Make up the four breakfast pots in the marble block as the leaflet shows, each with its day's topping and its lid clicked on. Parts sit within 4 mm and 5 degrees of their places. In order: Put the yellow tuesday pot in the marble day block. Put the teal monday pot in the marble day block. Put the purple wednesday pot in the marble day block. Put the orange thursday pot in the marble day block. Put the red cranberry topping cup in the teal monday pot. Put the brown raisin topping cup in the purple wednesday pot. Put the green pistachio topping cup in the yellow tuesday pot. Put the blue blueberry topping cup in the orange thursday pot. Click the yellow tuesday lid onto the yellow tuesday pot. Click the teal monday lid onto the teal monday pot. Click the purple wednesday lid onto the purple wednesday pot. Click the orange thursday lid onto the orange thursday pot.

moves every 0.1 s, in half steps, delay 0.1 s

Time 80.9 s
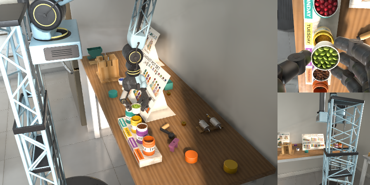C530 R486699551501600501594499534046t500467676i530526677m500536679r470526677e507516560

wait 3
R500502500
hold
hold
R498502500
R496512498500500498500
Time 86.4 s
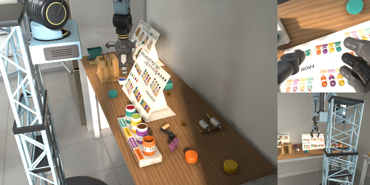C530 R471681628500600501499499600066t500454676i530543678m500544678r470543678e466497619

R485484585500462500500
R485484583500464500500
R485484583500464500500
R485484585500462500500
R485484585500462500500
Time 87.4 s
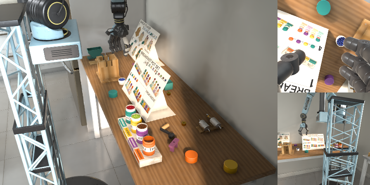C530 R463674674500600500434500575066t500454676i530543678m500544678r470543678e460498626

R491534576502464500500
R490550566502462500500
R492564552502462500500
R495572542502462500500
R497578532502462500500
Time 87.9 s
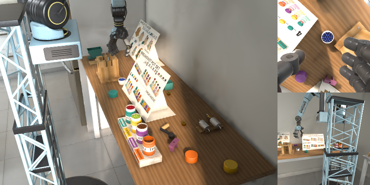C530 R461686692499600499412500547066t500454676i530543678m500544678r470543678e465513636

R497582524502464498500
R497584518502464498500
R496584514502462500500
R498584510502462500500
R500584506502464498500
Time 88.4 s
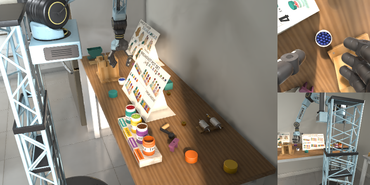C530 R460709697499600499401499513066t500454676i530543678m500544678r470543678e470534646

R498580502502474498500
R498572502502484498500
R502558500
R500544498
R500524500
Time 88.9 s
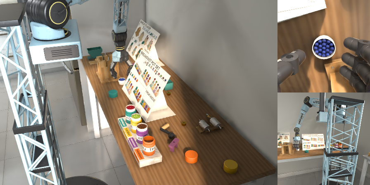C530 R460728698500600500400500496066t500454676i530543678m500544678r470543678e470552652

R500508498500500500500
hold
hold
R500500500
hold
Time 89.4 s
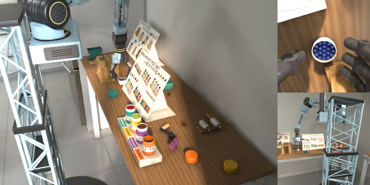C530 R460730698500600500400500496066t500454676i530543678m500544678r470543678e470555653

R500502500
R502504500
R502508500
R502510500
R500512500
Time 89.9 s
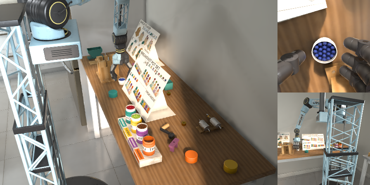C530 R460732698500600500400500496066t500454676i530543678m500544678r470543678e470556654

R500512500
R500512498
R502510498
R500510500t500503500i500498500m500498500r500498500
R500510500t500506500i500494500m500494500r500494500
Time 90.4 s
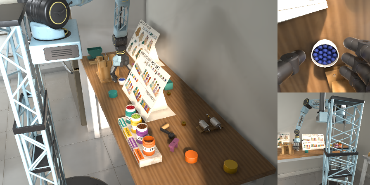C530 R460735698500600500400500496066t500454676i530543678m500544678r470543678e470559654

R500512500t500509500i500491500m500491500r500491500
R500510500t500511500i500489500m500489500r500489500
R500506498t500512500i500488500m500488500r500488500
Rt500502500i500499500m500499500r500499500
Rt500503499i500501500m500498499r500501500
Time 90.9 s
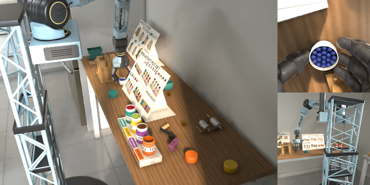C530 R460737698500600500400500496047t500464676i530530678m500534679r470530678e469561655

Rt500507497i500501499m500496498r500501499
R500498500t500508497i500498499m500494498r500498499
R500478500t500510498i500496499m500491499r500496499
R500456500t500508499
R500432498t500507499m500489498
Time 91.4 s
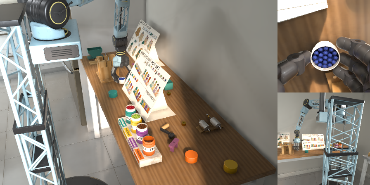C530 R460734698500600500400500496046t500467675i530529677m500537679r470529677e469559655

R500416496500504500500t500507499i500498500m500488498r500498500
R500400496500516500500i500498500m500487498r500498500
R500392490500530502500
R501392478500536502500
R503396462498538502500t500509498i500499500m500487497r500498500
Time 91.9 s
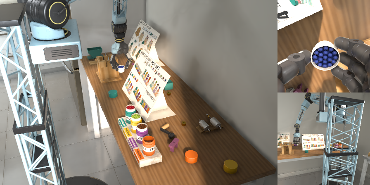C530 R460709697500600501401500511046t500467676i530526677m500536679r470527677e469538648

R504410442498538502500
R503428422498538502500
R505448406498538500500
R509460396498538500500
R510472390498538502500
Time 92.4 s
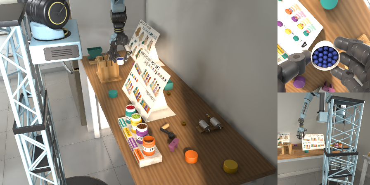C530 R462688675500600501412500548046t500467676i530526677m500536679r470525677e463510635

R514482385500540502500
R518490385500540500500
R516494387498538500500
R518498389498538502500
R524500387498538502500
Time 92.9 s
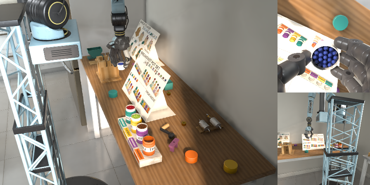C530 R465686647500600501433499574046t500467676i530526677m500536679r470525677e460502630

R528502387498538500500
R526506387498538500500
R526508389498538500500
R530508389498538500500
R532508389498538500500
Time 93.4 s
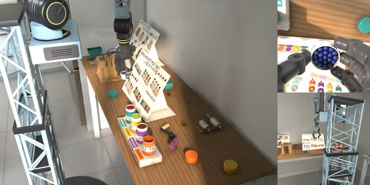C530 R472687617499600501464499593046t500467676i530526677m500536679r470525677e468502623

R532510389498538500500
R532510391500538500500
R532510391500540500500
R532510389500540500500
R530510389498538500500
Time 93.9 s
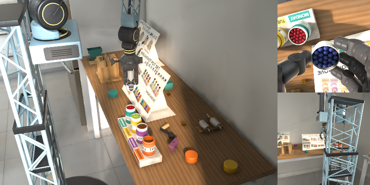C530 R482690585499600501503499600046t500467676i530526677m500536679r470525677e488506602

R530510391498536500500e553514410
R529508395500536500500e545514416
R528508393500538498500e537516425
R530508391500540498500e532516431
R530508389500540500500e528516431
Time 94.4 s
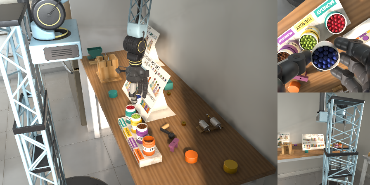C530 R489692559500600501535499594046t500467676i530526677m500536679r470525677e498509583

R528506389500538500500e526516433
R526506389498538500500e522518437
R526508391498538500500e520522443
R526510393500538500500e518520425
R525512397500536500500e513512402
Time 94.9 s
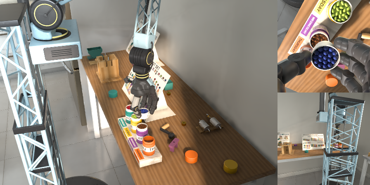C530 R497695526500600501568499573046t500467676i530526677m500536679r470525677e506515559

R519514409498530500500e507512404
R516518429498526500500e503516420
R511520456500520498500e504518438
R507522474500512498500e507518462
R504514486500506500500e505514484
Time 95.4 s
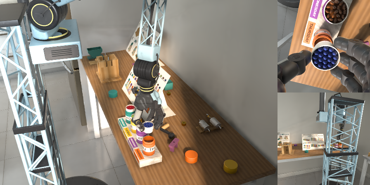C530 R501699510501600501582499557046t500467676i530526677m500536679r470525677e507518540

Re502506496
hold
hold
R498510498500500498500
R498520496502500498500
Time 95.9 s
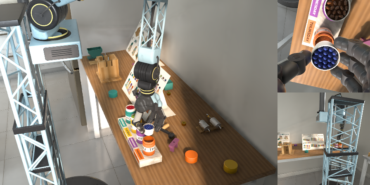C530 R501701509501600501583499556046t500467676i530526677m500536679r470525677e508520537

R500530498502500498500
R502536498
R500534500
R500526500
R500520500
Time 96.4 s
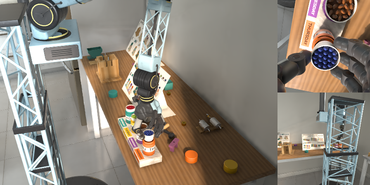C530 R501709509501600502583498556046t500467676i530526677m500536679r470525677e512529539

R498518500
R500518500t500508499m500486497
R500518500
hold
R500504500
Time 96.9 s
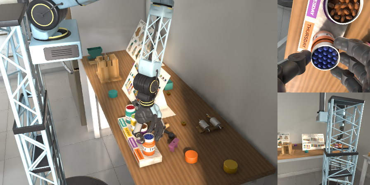C530 R501714509501600502583498556046t500467676i530526677m500536679r470525677e515535540

hold
hold
R500500500500502500500t500506499m500489498
Rt500502499m500496499
Rt500499500m500501500
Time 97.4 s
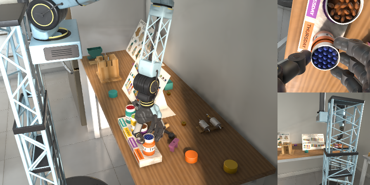C530 R501714509502600502584498555046t500467676i530526677m500536679r470525677e515535540

Ri500501500r500501500
Rt500499500i500502500m500501500r500502500
Rt500499500
Rt500497500i500504500m500503500r500504500
Rt500493500i500509501m500506500r500509501
Rt500491500i500512501m500508499r500513501
Rt500492500i500512501r500512501
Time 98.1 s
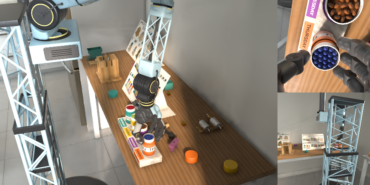C530 R501714509502600502584498555057t500462676i530532678m500542679r470532678e515535540

Rm500502499r500508500
Rt500500499i500502500m500497500r500502500
R502488500t500498500i500503500m500499500r500503500
R504470498t500494500i500506500m500504500r500506500
R518458493i500507500r500507500
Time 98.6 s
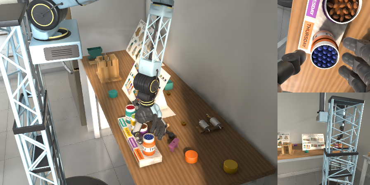C530 R501712508502600502584498555065t500456676i530542678m500544678r470542678e515534540

R538460487m500503500e466444447
R557470478e472460455
R565480474500502500500e492486498
R567486476e511508542
R575496479500502502500e522526559
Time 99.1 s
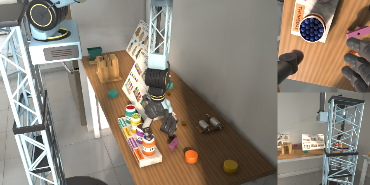C530 R514704503502600502584497554074t500451676i530548678m500548678r470548678e509524533

R591506475e526542557
R601520473e532564563
R601530477e534576555
R599540483498502500500e529578537
R599544483e527584521
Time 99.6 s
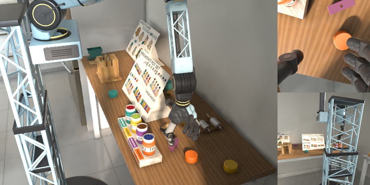C530 R539709497500600502584499554074t500450676i530548678m500548678r470548678e517538549

R597548481
R600546485
R600542485498502498500
R601536481
R601534479
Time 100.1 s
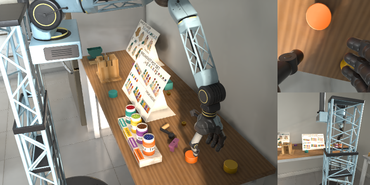C530 R566720492499600501585501552074t500450676i530548678m500548678r470548678e523562554

R597530479e505576470
R583528481500502496500
R569526484
R550524490
R530524493
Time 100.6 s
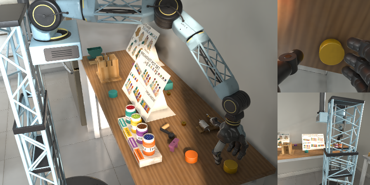C530 R588728488499600500586501552074t500450676i530548678m500548678r470548678e524583549

R514518496
hold
hold
R500500500
hold
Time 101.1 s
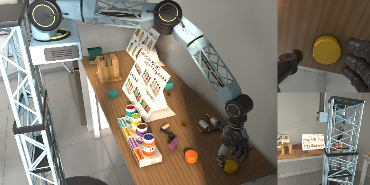C530 R591731487500600500586500552074t500450676i530548678m500548678r470548678e524589546

hold
R502504500
R502508500
R502512498
R504512498498500500500
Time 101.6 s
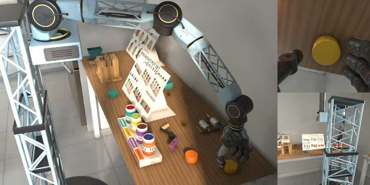C530 R591732487500600501586499552074t500450676i530548678m500548678r470548678e524590546

R504510500
R502510500
R500510500
R500512500
R500510500
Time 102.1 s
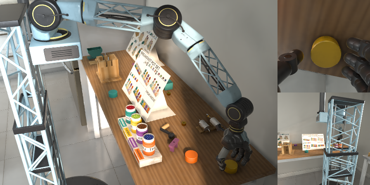C530 R592735487500600500586500552074t500450676i530548678m500548678r470548678e523594546

R500512500
R500512500t500502500i500498500m500498500r500498500
R498512500t500506500i500494500m500494500r500494500
R500510500t500509500i500491500m500491500r500491500
R500510500t500511500i500489500m500489500r500489500
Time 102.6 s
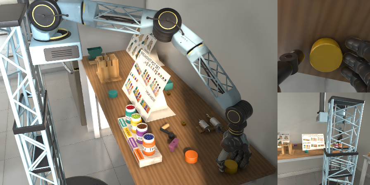C530 R592739487500600500586500552068t500453676i530545678m500545678r470544678e523597545

Rt500512500i500488500m500488500r500488500
Rt500504499i500498500m500498500r500498500
Rt500512497i500497499m500494499r500497499
Rt500521494i500493498m500488497r500493498
R500498500t500525492i500489497m500484496r500489497
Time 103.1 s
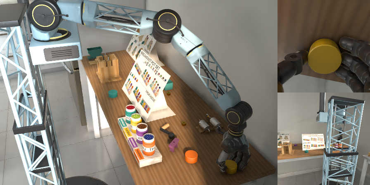C530 R592740487500600500586500552054t500462676i530535678m500540679r470534678e523598545

R498480500t500522493i500492498m500481496r500492498
R496462502t500523492i500489497m500472494r500491498
R484448511t500523493e507438520
R467448521i500489498
R445450536500502502500i500490498r500494499
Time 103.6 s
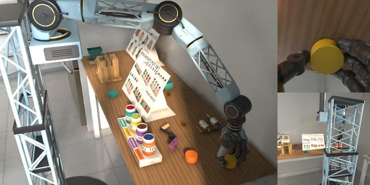C530 R589730489501600500586499552053t500466675i530529677m500542679r470527676e524585549

R426458547
R418462553500502502500
R412466553500504502500e491412542
R410470553
R412470555500502502500
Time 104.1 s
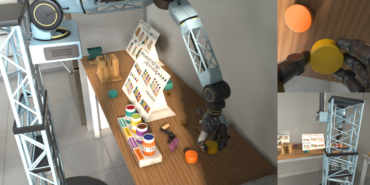C530 R569721501501600500587499549052t500466675i530529677m500542679r470527676e523566560

R412472557500502502500
R410474555500504502500
R410474555
R410474553502502502500e480434503
R412474555502502502500e478434497
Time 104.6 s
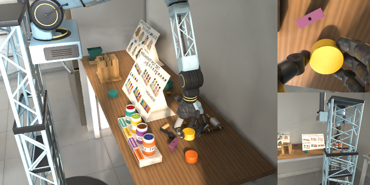C530 R545713516501600500588499548052t500466675i530529677m500542679r470527676e519545567

R412472553502504502500e478436497
R412470553e476438497
R412470555500502502500e476442495
R412470555500502502500e476450507
R412468553500504502500e475460535
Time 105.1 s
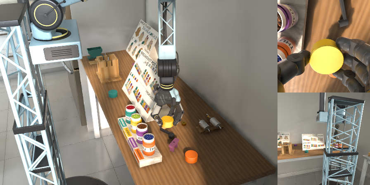C530 R521705530501600500589499545052t500466675i530529677m500542679r470527676e512527564

R410468555e474470563
R412468555502502502500e473476577
R416470551e473482577
R421476547500502502500e474486571
R431482540e478492563
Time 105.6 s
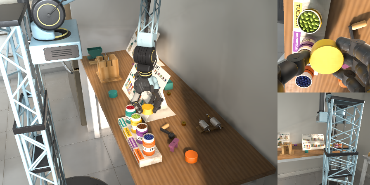C530 R496696546501600500590499543052t500466675i530529677m500542679r470527676e503519586

R445490534500502500500e482500553
R461502523e491512538
R474510513e499518526
R488508506e502512514
Re502504502
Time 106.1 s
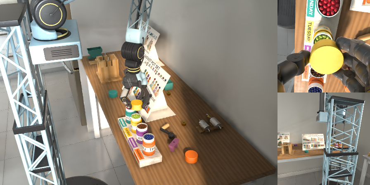C530 R486696551501600500591499542052t500466675i530529677m500542679r470527676e501521595

hold
hold
R496510496502500498500
R494518494502500494500
R494526494
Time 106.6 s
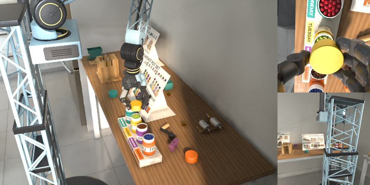C530 R486698551502600501591498542052t500466675i530529677m500542679r470527676e502523596

R498532498
R500536500e513550522
R500536500e511550524
R500530502e510540514
R498522500e508528506
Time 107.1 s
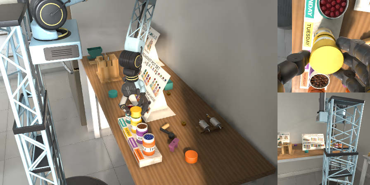C530 R485706551503600501591497542052t500466675i530529677m500542679r470527676e505535602

R500516498
R500512500
hold
hold
hold
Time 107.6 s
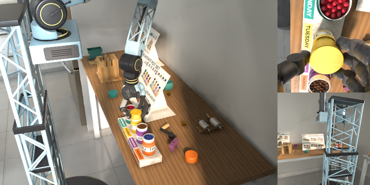C530 R485710551503600501591496542052t500466675i530529677m500542679r470527676e507540603

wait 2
R500502500
R500508500
R500510500
R500512498t500523494m500473493r500493498
R500512498
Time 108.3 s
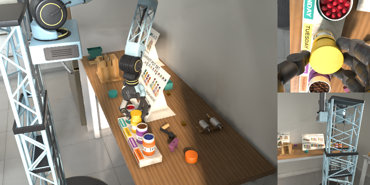C530 R486711551503600501591496542053t500466675i530529677m500542679r470527676e507542603

R500510500
R500510500
R500512500
R500512500i500492498m500474494r500495499
R500510500
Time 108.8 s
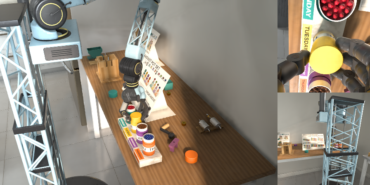C530 R485714551503600501591497542053t500465676i530528677m500541678r470526676e508546603

R500514500
R500518500t500522493i500493498
R500522500t500524492m500480497
R502500500
R502498500
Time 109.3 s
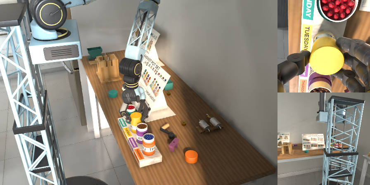C530 R485714551504600501591496542053t500467675i530530677m500543679r470527677e509546603

hold
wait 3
R500500500t500524492i500491498m500477496r500493498
hold
hold
hold
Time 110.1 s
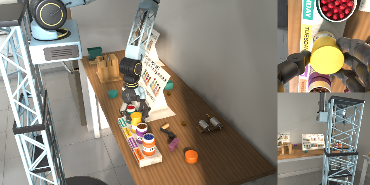C530 R485715551504600501591496542053t500467675i530530677m500543679r470527677e509546603

R500502498500502500500t500520494i500492498m500480497r500494498
Rt500509498i500497499m500492499r500497499
R500502498500502500500t500499500i500501500m500500501r500501500
Rm500501500
R500502500t500499500r500501500
Ri500501500m500500499r500501500
Rt500498500i500502500m500502500r500502500
Rt500493500i500509500m500506499r500509500
